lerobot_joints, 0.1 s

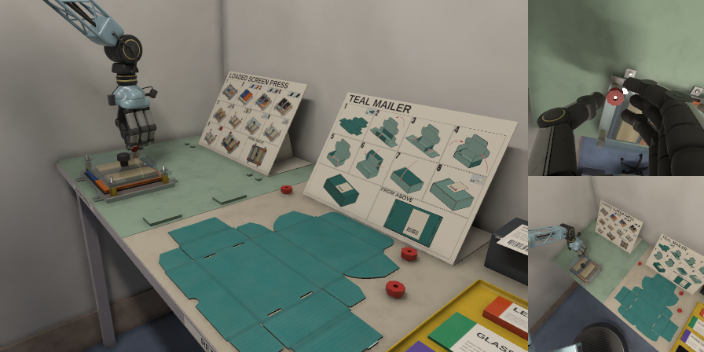R joints -13 72 -38 77 52 49 92, 840 -128 84, 0 0 -100, -67 -74 0, 41, tips 0 -31 175, 30 21 175, 0 34 178, -30 20 175. Torso joints 687. Base. Camera -361 -499 435, 93 -3 -37, -3 -100 1
{"j1.pos": -12.9, "j2.pos": 72.5, "j3.pos": -38.2, "j4.pos": 76.7, "j5.pos": 51.8, "j6.pos": 48.7, "j7.pos": 91.6, "grip.pos": 27, "thumb_x.pos": 0.0, "thumb_y.pos": -30.9, "thumb_z.pos": 175.0, "index_x.pos": 30.3, "index_y.pos": 21.1, "index_z.pos": 175.3, "middle_x.pos": 0.0, "middle_y.pos": 33.6, "middle_z.pos": 178.2, "ring_x.pos": -30.3, "ring_y.pos": 20.4, "ring_z.pos": 175.4, "t1.pos": 687.4, "forward.pos": 0.0, "left.pos": 0.0, "turn_left.pos": 0.0}

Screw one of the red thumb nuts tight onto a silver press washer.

{"j1.pos": -12.0, "j2.pos": 69.9, "j3.pos": -37.9, "j4.pos": 78.3, "j5.pos": 50.0, "j6.pos": 49.0, "j7.pos": 86.4, "grip.pos": 30, "thumb_x.pos": 0.0, "thumb_y.pos": -34.9, "thumb_z.pos": 175.5, "index_x.pos": 30.3, "index_y.pos": 30.4, "index_z.pos": 177.8, "middle_x.pos": 0.0, "middle_y.pos": 33.8, "middle_z.pos": 178.2, "ring_x.pos": -30.3, "ring_y.pos": 29.8, "ring_z.pos": 177.7, "t1.pos": 687.4, "forward.pos": -0.1, "left.pos": 0.0, "turn_left.pos": 0.0}
